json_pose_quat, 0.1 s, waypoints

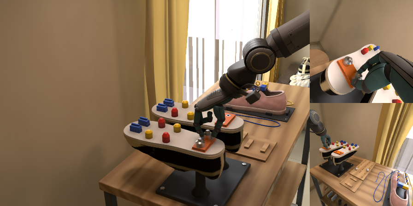R 479 184 180, -1 0 -100, 94 33 -1, 7, tips 14 28 104, 14 55 105, 5 38 52. Base. Camera 168 875 612, 50 -76 -42, -85 -53 -6
{"arm": {"position": [0.479, 0.184, 0.180], "rotation": [0.004, -0.577, -0.816, 0.002], "gripper": 0.007, "thumb": [0.014, 0.028, 0.104], "index": [0.014, 0.055, 0.105], "middle": [0.005, 0.038, 0.052]}, "base": [0.000, 0.000, 0.000]}

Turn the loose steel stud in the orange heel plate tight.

{"arm": {"position": [0.480, 0.183, 0.180], "rotation": [0.000, -0.807, -0.590, -0.001], "gripper": 0.000, "thumb": [0.016, 0.043, 0.098], "index": [0.016, 0.037, 0.099], "middle": [0.005, 0.037, 0.053]}, "base": [-0.001, -0.001, 0.000]}
